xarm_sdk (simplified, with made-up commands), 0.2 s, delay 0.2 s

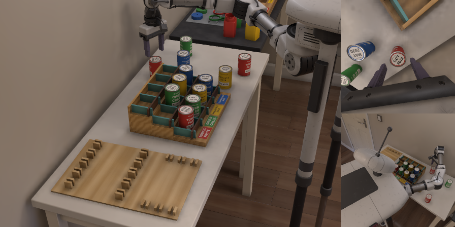R 838 77 125, 0 0 -100, 15 99 0, 64. Base. Camera -316 1442 1056, 51 -64 -57, -80 -60 -3
arm.set_servo_cartesian([838.3, 77.2, 124.8, -180.0, 0.1, 171.2])
arm.set_gripper_position(496)
base.move(0.0, 0.0, 0.0)

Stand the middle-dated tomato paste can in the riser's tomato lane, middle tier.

arm.set_servo_cartesian([839.0, 77.6, 116.6, -180.0, 0.0, 171.2])
base.move(-0.1, 0.2, 0.0)
